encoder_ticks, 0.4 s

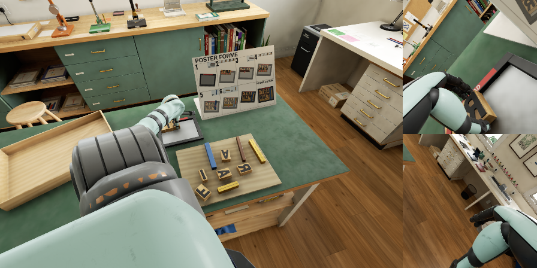R joints 25 33 -10 133 81 -140 89, 413 -224 1061, 0 0 -100, 100 0 0, 81, tips 13 -10 103, 18 89 104, 3 90 105. L joints -8 46 24 67 36 -69 71, 246 737 828, -4 0 -100, -21 -98 1, 46, tips 14 -9 104, 18 -67 105, 3 -67 105. Torso joints 345. Base. Head 61 46. Camera 49 71 1475, 31 61 -73, 88 -48 -3
2329,2423,1937,3560,2966,455,3064,81,13,-10,103,18,89,104,3,90,105,1957,2573,2320,2816,2452,1269,2858,46,14,-9,104,18,-67,105,3,-67,105,345,0,0,2048,2746,2573

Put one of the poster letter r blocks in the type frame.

2330,2423,1936,3560,2966,453,3066,81,13,-10,103,18,89,104,3,90,105,1959,2573,2319,2810,2451,1271,2857,49,14,-8,105,18,-69,105,3,-70,106,345,0,0,2048,2745,2573
